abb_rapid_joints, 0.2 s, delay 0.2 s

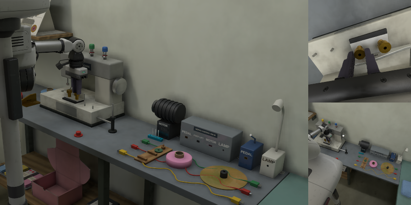R joints -73 92 92 89 89 88 168, 735 271 129, 1 1 -100, 7 100 1, 24. Torso joints 610. Base. Camera -464 -1099 708, 75 57 -33, 61 -79 5
MoveAbsJ [-73.1,91.9,91.6,89.0,88.6,88.2,168.4], vmax, fine, tool0;
g_MoveTo 24.0;
Set_torso [609.8];
Set_base [0.0,0.0,0.0];

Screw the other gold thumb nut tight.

MoveAbsJ [-73.1,92.1,91.5,89.3,88.4,88.3,168.8], vmax, fine, tool0;
g_MoveTo 40.0;
